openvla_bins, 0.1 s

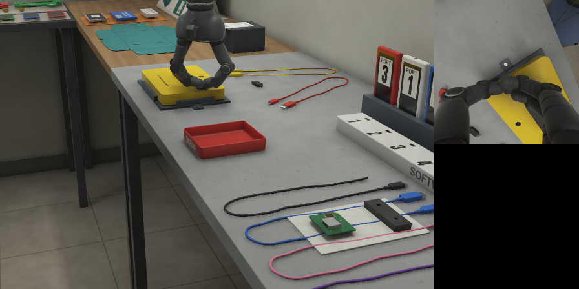R -37 -131 1362, 0 93 37, -95 -11 28, 1, tips 0 -15 159, 15 -1 155, -15 19 161. Base. Camera 1278, -1 -93 -37

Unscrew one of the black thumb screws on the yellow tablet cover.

129 128 128 128 93 114 0 128 128 128 128 128 128 128 128 128 128 128 128
